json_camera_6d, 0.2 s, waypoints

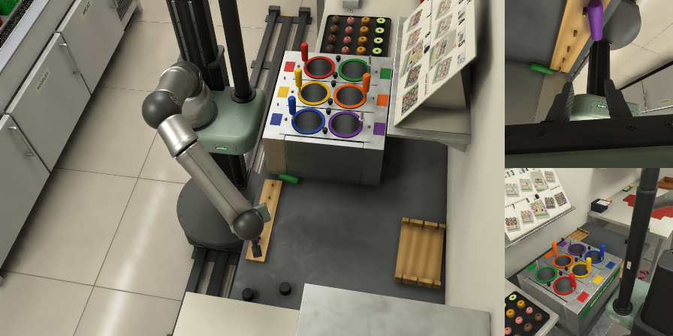R -7 132 1598, 1 -5 100, -94 33 3, 40. Base. Camera 1501, -11 -59 -80
{"arm": {"position": [-0.007, 0.132, 1.598], "rotation": [0.330, 0.943, 0.040, -0.944, 0.330, 0.027], "gripper": 0.040}, "base": [0.000, 0.000, 0.000]}

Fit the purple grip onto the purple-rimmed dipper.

{"arm": {"position": [-0.013, 0.180, 1.613], "rotation": [0.338, 0.940, 0.048, -0.941, 0.337, 0.027], "gripper": 0.040}, "base": [0.000, 0.000, 0.000]}
